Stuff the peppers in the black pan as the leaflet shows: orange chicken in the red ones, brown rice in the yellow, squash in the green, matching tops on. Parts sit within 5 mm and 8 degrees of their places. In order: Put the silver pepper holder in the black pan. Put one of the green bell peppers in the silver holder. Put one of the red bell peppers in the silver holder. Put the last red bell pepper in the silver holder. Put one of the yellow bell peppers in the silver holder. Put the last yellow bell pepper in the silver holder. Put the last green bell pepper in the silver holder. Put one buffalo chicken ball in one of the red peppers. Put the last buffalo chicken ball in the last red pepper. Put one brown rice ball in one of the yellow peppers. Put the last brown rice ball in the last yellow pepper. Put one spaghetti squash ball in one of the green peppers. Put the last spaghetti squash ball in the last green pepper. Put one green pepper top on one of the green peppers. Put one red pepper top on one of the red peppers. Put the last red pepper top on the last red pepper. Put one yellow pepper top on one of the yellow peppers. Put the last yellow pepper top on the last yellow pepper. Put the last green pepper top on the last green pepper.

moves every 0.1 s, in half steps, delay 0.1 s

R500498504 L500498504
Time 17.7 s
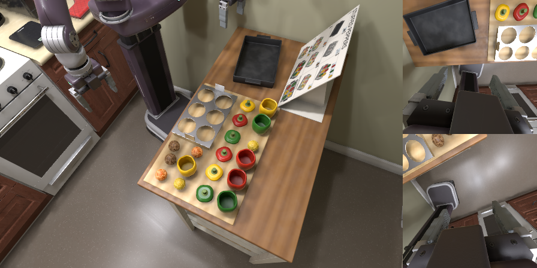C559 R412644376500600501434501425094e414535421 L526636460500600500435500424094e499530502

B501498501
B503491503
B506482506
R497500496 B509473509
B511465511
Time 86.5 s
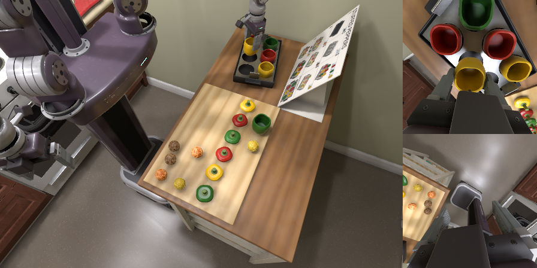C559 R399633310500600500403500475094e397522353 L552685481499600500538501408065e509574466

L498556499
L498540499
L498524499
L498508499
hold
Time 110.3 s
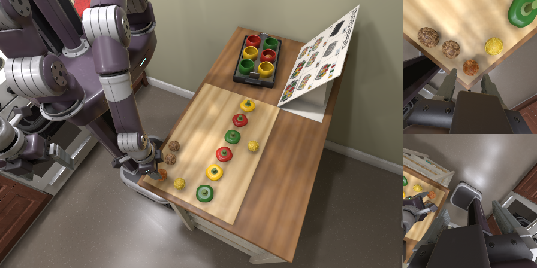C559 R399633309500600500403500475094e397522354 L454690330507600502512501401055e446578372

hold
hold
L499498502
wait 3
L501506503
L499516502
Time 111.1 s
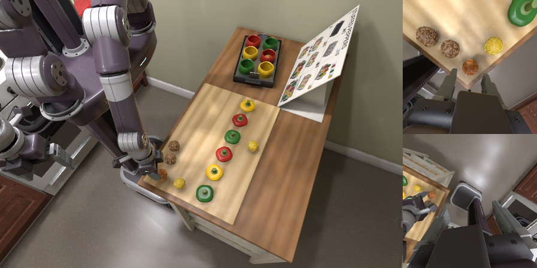C559 R399633309500600500403500475094e397522354 L454690329507600501512500401055e446578372

L500532500
L500540500
L502534501
L501522503498500499480
L501512503
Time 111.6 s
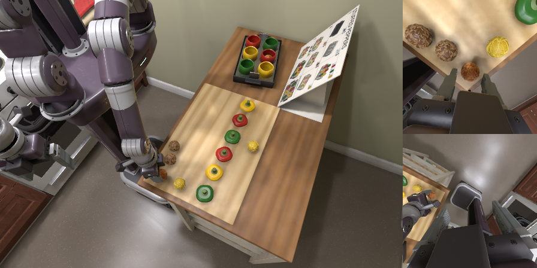C559 R399633309500600500403500475094e397522354 L454697329507600501512500401055e446585370

hold
L499502502
hold
L499502502499500502496
hold
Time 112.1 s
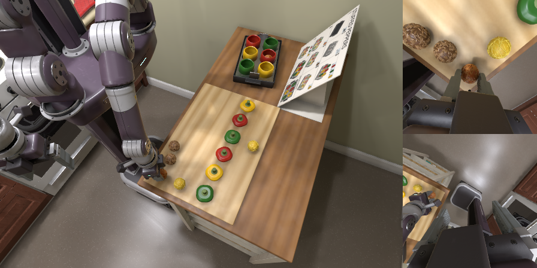C559 R399633309500600500403500475094e397522354 L454699329507600501513500401037e446586370

hold
L499502502500500500500
hold
hold
L501486503
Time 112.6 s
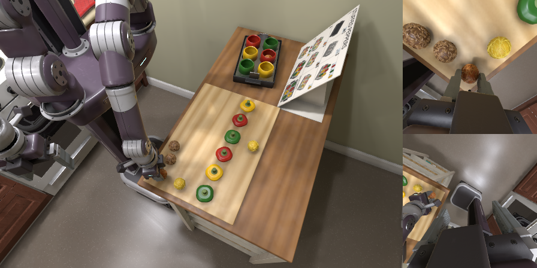C559 R399633309500600500403500475094e397522354 L454699329507600501513500401037e446586370

L502466508
L514442525
L528428546500498500500
L542432570
L551444588503496499500
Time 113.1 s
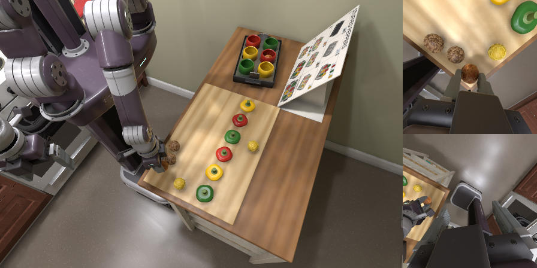C559 R399633309500600500403500475094e397522354 L457687335507600499513499401037e448575374

L557458598503494499500
L558466599503494499500
L560476600503496499500
L561480603503496499500
L561484603503494499500
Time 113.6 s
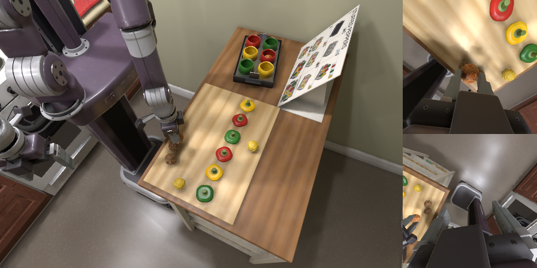C559 R399633309500600500403500475094e397522353 L472678360507600500517499401037e457559387

L561486603
L563488603503496499500
L562492605503494499500
L561494603
L561494603503496499500
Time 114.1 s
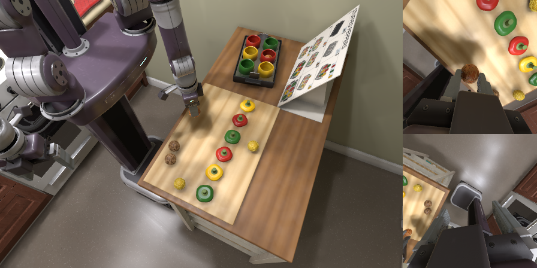C559 R399633309500600500403500475094e397522353 L488675386506600501521499402037e469552401

L561494603503494499500
L563496603501494498500
L563498603501496498500
L563498603503496499500
L561496603503494499500
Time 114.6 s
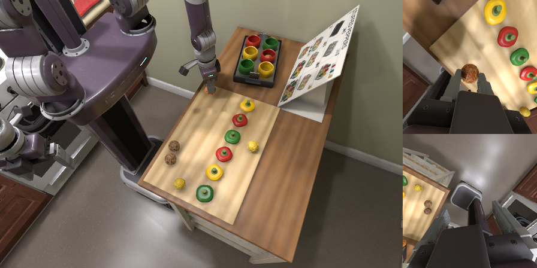C559 R399633310500600500403501475094e397522353 L503675412506600500525499403037e483550418

L564496602503494499500
L564496602503496499500
L564496602503496499500
Re500502500 L566496603503494499500e555500576
Re500502500 L566498603e547504577
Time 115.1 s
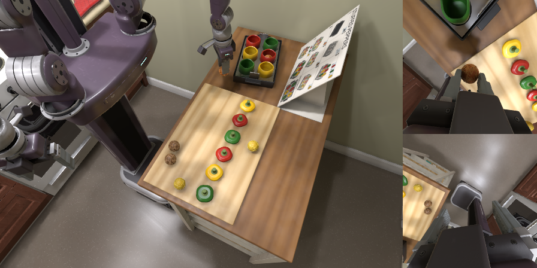C559 R399633310501600500403501475094e397522353 L519675438506600501529499404037e498550436

L566498603501496498500
L566498603501494498500
L563498603501494498500
L561500603501496498500
L561500603501496498500
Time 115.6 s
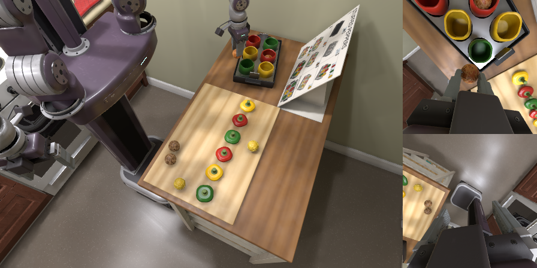C559 R399633310500600500403500475094e397522354 L535675464506600501533499406037e506553455

L561502603503496499500
L561504603503496499500
L560506600501494498500
L558510596
L552512589
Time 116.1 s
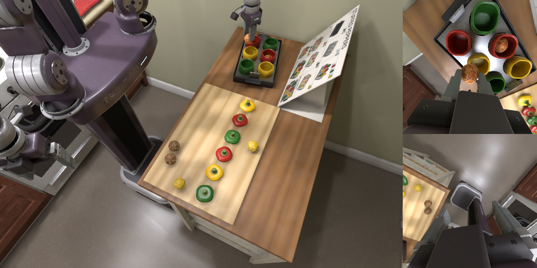C559 R399633310500600500403500475094e397522354 L551677490506600501537499407037e507564470

L538514565
L524514540
L509508516
L502500505
hold
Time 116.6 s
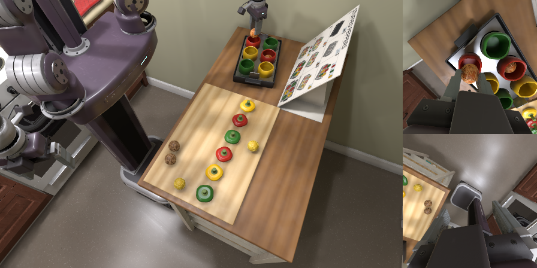C559 R399633310500600500403500475094e397522353 L558680503506600502538500407037e509576478

L498498499
hold
hold
L497496496
L498496495
